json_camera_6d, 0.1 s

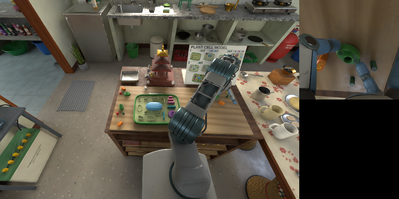R 501 -33 903, 8 67 73, 76 -52 39, 47, tips 0 -34 157, 124 0 139, 0 32 157, -124 0 138. Base. Camera 741, 0 -60 -80
{"arm": {"position": [0.501, -0.033, 0.903], "rotation": [-0.643, -0.526, 0.557, 0.762, -0.518, 0.390], "gripper": 0.047, "thumb": [0.000, -0.034, 0.157], "index": [0.124, 0.000, 0.139], "middle": [0.000, 0.032, 0.157], "ring": [-0.124, 0.000, 0.138]}, "base": [0.000, 0.000, 0.000]}

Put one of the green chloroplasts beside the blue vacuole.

{"arm": {"position": [0.501, -0.033, 0.903], "rotation": [-0.643, -0.526, 0.557, 0.761, -0.518, 0.390], "gripper": 0.031, "thumb": [0.000, -0.032, 0.157], "index": [0.124, 0.000, 0.138], "middle": [0.000, 0.029, 0.157], "ring": [-0.123, 0.000, 0.139]}, "base": [0.000, 0.000, 0.000]}
